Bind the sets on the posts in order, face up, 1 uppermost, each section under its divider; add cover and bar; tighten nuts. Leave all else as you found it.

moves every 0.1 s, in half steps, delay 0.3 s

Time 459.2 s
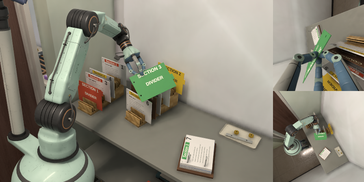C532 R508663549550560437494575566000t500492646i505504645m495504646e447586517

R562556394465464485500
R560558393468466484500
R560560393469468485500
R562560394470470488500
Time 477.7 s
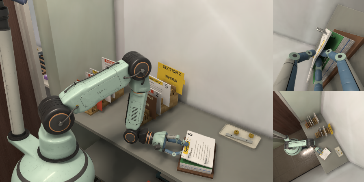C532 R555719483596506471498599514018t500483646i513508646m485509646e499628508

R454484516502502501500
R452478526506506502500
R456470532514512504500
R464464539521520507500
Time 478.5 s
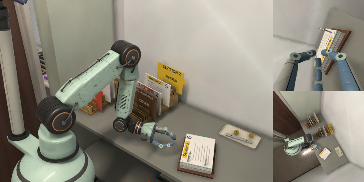C532 R540711492591514462496596527018t500483647i515508647m485509646e482613520

R482448573540536513500
R486446579540536513500
R489448582540536513500
R490450585538536512500
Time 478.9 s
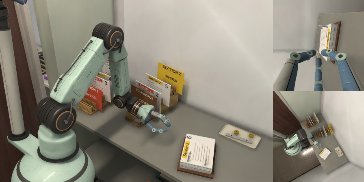C532 R534702504580530449498587548019t500483647i515508647m485509646e469599519

R491452589540536513500
R493456590540536513500
R493458590538538512500
R494464593538538512500
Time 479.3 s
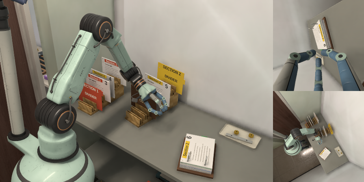C532 R531692521561554442507569572019t500483647i515508647m485509646e460590515

R496470594540536513500
R496476592540536513500
R498480588539536510500
R498486584539536510500
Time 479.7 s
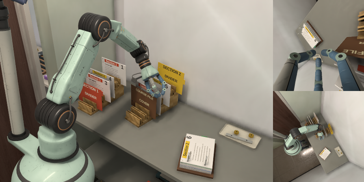C532 R528683542540576448524547585019t500483647i515508647m485509646e459590515

R498490582540538513500
R499494575538536512500
R500498567537534511500
R499502560533532509500
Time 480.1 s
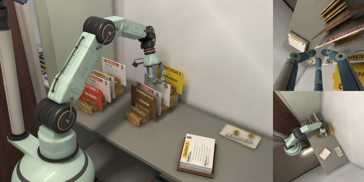C532 R526678566518593468547520586019t500483647i515508647m485509646e464596520

R501506550528528510500
R502506538523522507500
R502506527517516505500
R500506515
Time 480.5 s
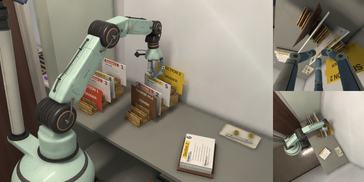C532 R525677581505599491566503575019t500483647i515508647m485509646e468600521

R500504504504502502500
hold
hold
hold
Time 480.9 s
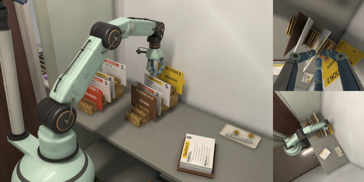C532 R525678587502600501573498569019t500483647i515508647m485509646e469601521

R500500500
R500512500501502498500
R499534497504502495500
R500542496505502493500
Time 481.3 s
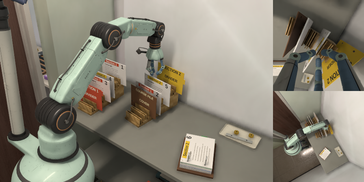C532 R525678587501600502573498569019t500483647i515508647m485509646e469601521

R501534498
R500522500t500505500i496498500m504498500
hold
Rt500505500i495498500m504497500
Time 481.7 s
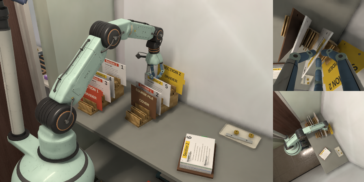C532 R525685587505600504574494567019t500483647i515508647m485509646e468600520

Rt500505500i495497500m504497500
Rt500503500m504497500
Rt500501499i498499499m502499499
Rt500513492i484491489m516490489
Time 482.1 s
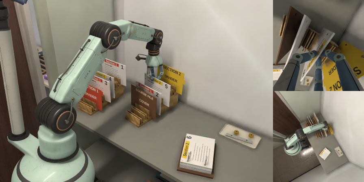C532 R525687587505600504574494567009t500489647i510506647m489507647e468600520

Rt500524484i472483476m528483476
Rt500531477i466479466m533480467
Ri469479469m530480471
R500490500t500524484i475482477m524483479
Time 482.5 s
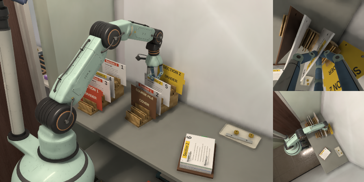C532 R525687587505600504574494567003t500490646i507506646m493506645e468600520

R500472500t500521487i479484482m520485484
R498450499
R497432497i479483482m520484483
R500416494496498498500
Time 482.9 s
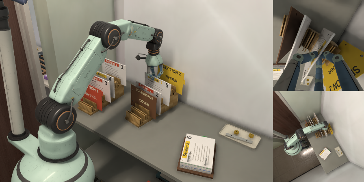C532 R525685587505600504574494567000t500491645i505505645m494505644e468600520

R511402489493494497500
R520398484484488496500t500523485i478482480m521483481
R525398476479484493500t500526483i475480476m524481478
R527406466473480493500t500528480i473478472m527480474
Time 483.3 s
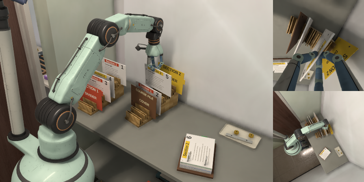C532 R525669586506600503573494569001t500491646i505505645m494505644e466596518

R524420454466476492500t500530478i471478470m528479472
R524438443460472492500
R523458434458470491500i472477470
R523478425456468490500
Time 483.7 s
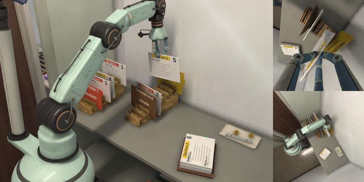C532 R531645577513598484561505579000t500491645i505505645m494505644e469602522

R520494417454468490500
R519510413454468491500
R521524409454466491500
R523538403454466490500
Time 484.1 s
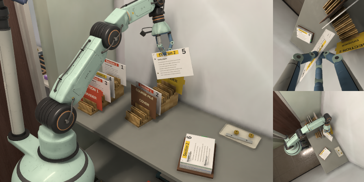C532 R537639561526588459542528586000t500491645i505505644m494505644e466598520

R519550402454468490500m527479473
R518560401454468491500
R517568403456468492500
R515576402456468492500
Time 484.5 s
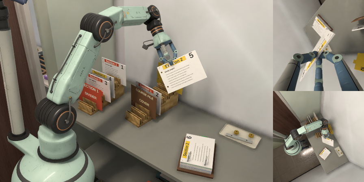C532 R542644542542571443526550582000t500491645i505505644m494505644e461589513

R514582400454466491500
R514584404456466492500i473476471m526478474
R513586408456468492500
R512590410456468492500
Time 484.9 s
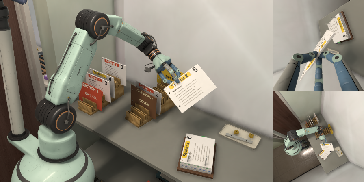C532 R546658520561546435513575565000t500491645i505505644m494505644e458584507

R510588415456468492500
R509586421457468493500
R509584428457468493500
R507576438462472493500
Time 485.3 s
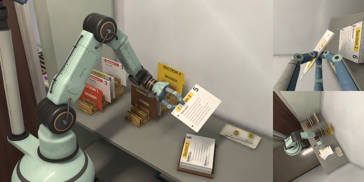C532 R550675501579520442506592539000t500491645i505505645m494505644e465588507

R505570446466474492500t500530477i474476471m525478475
R503562456472478495500t500526482i479478479m519481482
R503554467478482495500t500523485i484480483m514483486
R502544479484488496500
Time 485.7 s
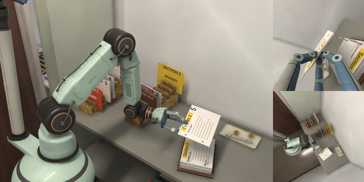C532 R553692487591499458506599511000t500491645i505505645m494505644e483604509

R499534491t500525483m514483487
R499522497t500527482
R500510500
hold
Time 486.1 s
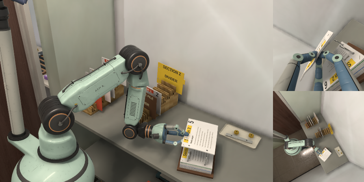C532 R554703481595490470509600497000t500490646i506504645m494504644e498623506

Rt500525483i484480484
hold
R501508503497500501500t500526482m514483487
R503522508494498500500
R507532509494496500500
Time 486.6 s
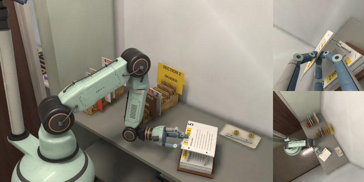C532 R554704481595490470509600497000t500490646i506504645m494505645e498624506

R506532507494498500500
R503528503i485479484m513483488
R499522502
R500516500500498500500
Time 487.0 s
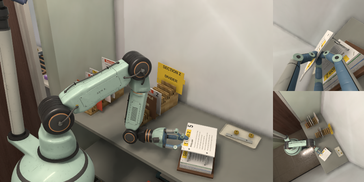C532 R555709482595489472509599493001t500490646i506504645m494505645e501631507

R500512500
R500508500
R500504500
R500504500
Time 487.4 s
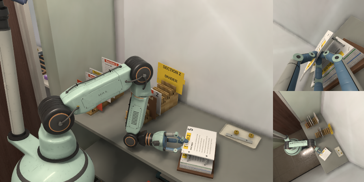C532 R555713483595488472510599492001t500490646i506504645m494505645e502634507

R500506500
Rt500527481i486479484m512482488
R500502500
hold
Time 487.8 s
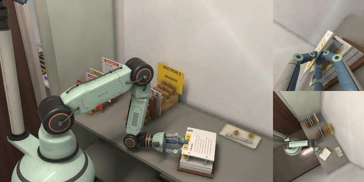C532 R555715483595489472510599492001t500490646i506504645m494505645e502636508

Rt500526482
hold
R500502500501500503500
R500504500501500507500
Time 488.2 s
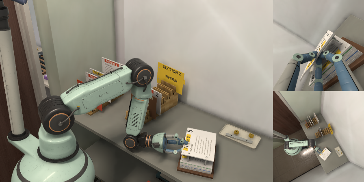C532 R555715483595489472510599492001t500490646i506504645m494504645e502636508

R497506501503500514500
R497508501507500520500i486479485m511482489
R500508500507500520500
R500506500505500515500
R500504500504500510500t500514492i491491494m507492495
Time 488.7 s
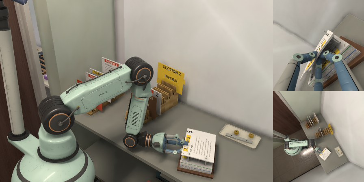C532 R555717483596494472504600493001t500490646i506504645m494504645e501634507

Rt500500499i499500500m501500500
Rt500498500i502501500m498501500
Rt500496500i504502500m496502500
hold
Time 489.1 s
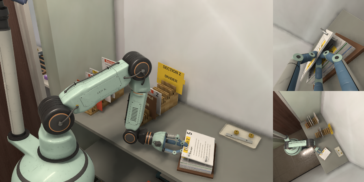C532 R555718483596507473492600497001t500490646i506505645m493505645e500628507

Ri503501500m497501500
hold
hold
R495500502
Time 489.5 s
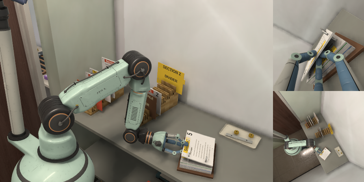C532 R555718483596508472492600498010t500485646i509507645m490507645e499627506

R483500504
R470496509
R458490513i502501500m498500500
R449480524504504502500t500499500i503501501m497501501
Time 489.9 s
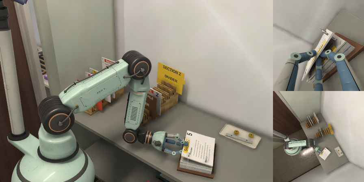C532 R553718483596507473492600498011t500485646i511507645m489507645e499627507

R443470539509512504500i503501501
R439462557517518505500t500498501m498501501
R438456571524522506500
R436452581529528508500i501500500
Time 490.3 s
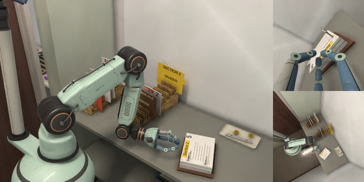C532 R542714488595510469490599502015t500484646i513508646m487508646e491622516

R432450589533532509500
R431450597537534511500
R429450602540536513500
R430450605542538513500
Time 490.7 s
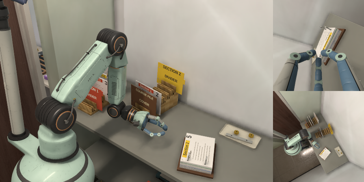C532 R530706502588520457487597521017t500483647i514508646m486508646e474609524

R430452605540538513500
R430454605540538513500
R428456604540538513500
R428460604540536513500
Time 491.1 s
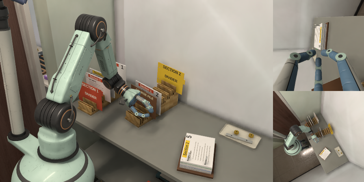C532 R513696523572542445489585551017t500483647i514508646m486508646e454593523

R426464604540536513500
R424468603542538513500
R424472603542538513500
R424476603540536513500
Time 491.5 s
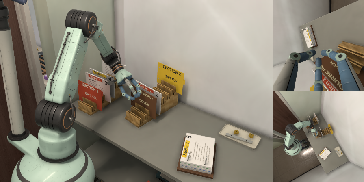C532 R496687545551565444500566575017t500483647i514508646m486508646e445588520

R422480604540536513500
R421484601540538513500
R421486601542538513500
R424488598542536513500
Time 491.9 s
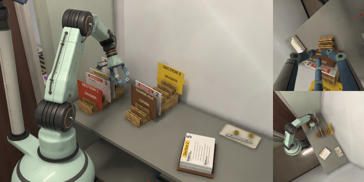C532 R478682568530584455518541589017t500483647i514508646m486508646e441588522

R426492595540534513500
R431498588537532511500
R438502580533530509500
R449504570528526510500
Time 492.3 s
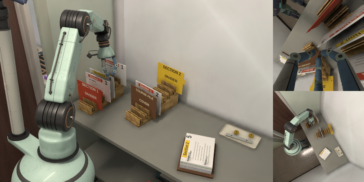C532 R458680592511597479543514589017t500483647i514508646m486508646e437589525

R460504555523520507500
R476504537516512504500
R490502518507506503500
hold
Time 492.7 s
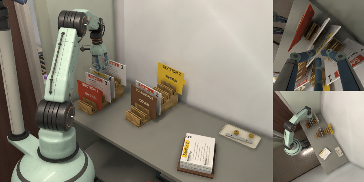C532 R447680606503600496558502582017t500483647i514508646m486508646e435590526

hold
R500500500
R498512499503500497500
R499534497507502494500
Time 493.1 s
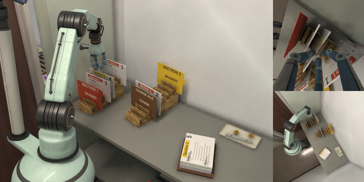C532 R445681609501600501561499579017t500483647i514508646m486508646e434591527

R499542497506504496500
R500536500
R502522501t500506500i496498501m503498501
R503510499501500498500
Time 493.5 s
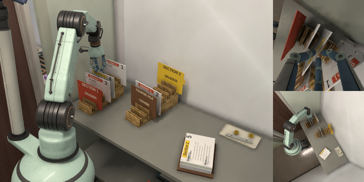C532 R444687609503600504562495578017t500483647i514508646m486508646e434590527

Rt500506500i496498500m504497500
Rt500506499i495497499m505497499
Rt500501499i495497499m501499499
Rt500507496i491494495m509494495
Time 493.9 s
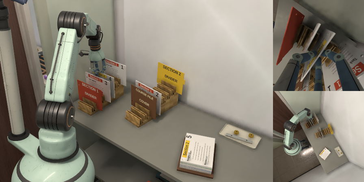C532 R445690609504600505562494578010t500488647i511507647m488507647e434591528

Rt500519488i477486483m524486483
Rt500530479i468481469m533480470
R500490500t500531477i468479467m531480469
R498472499i469480469m530480471
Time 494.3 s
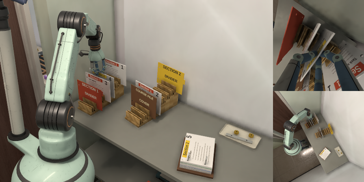C532 R445690609504600505562494578003t500490646i507505646m493505645e434591528

R496450498t500530478i470479469m529480471
R497432497m529479471
R511424489496498498500
R535426478487498495500
